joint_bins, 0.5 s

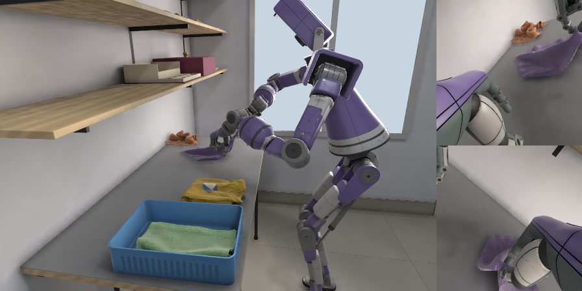R joints 94 50 -102 124 13 -63 86, 480 -107 127, 20 4 -98, 96 19 21, 0, tips 17 39 123, 16 57 125, 7 45 62, -10 43 56. L joints 42 30 -23 113 37 -72 1, 502 126 124, 9 -6 -99, -84 53 -10, 24, tips 15 -20 124, 15 -74 125, 6 -43 75, -10 -40 67. Torso joints 454. Base. Camera 222 1334 569, 22 -92 -32, -98 -22 -3

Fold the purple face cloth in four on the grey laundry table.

128 128 128 128 128 128 128 0 128 128 128 128 128 128 128 128 128 128 128 128 128 128 128 128 128 128 128 64 128 128 128 128 128 128 128 128 128 128 128 128 128 101 153 129
